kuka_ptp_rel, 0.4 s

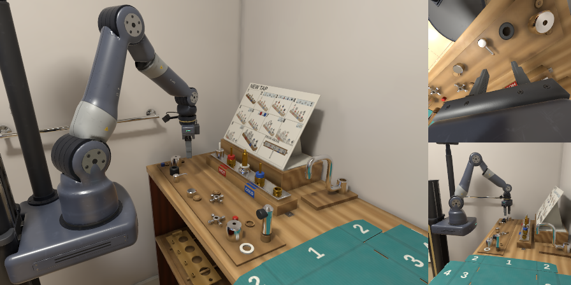R joints -25 33 94 0 53 47, 441 181 118, 0 0 -100, 37 93 0, 52. Torso joints 550. Base. Camera 51 -730 510, 46 82 -34, 87 -49 -1

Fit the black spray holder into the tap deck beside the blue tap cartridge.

PTP_REL {A1 -8.62, A2 3.64, A3 2.84, A4 -0.24, A5 -6.63, A6 -10.13}
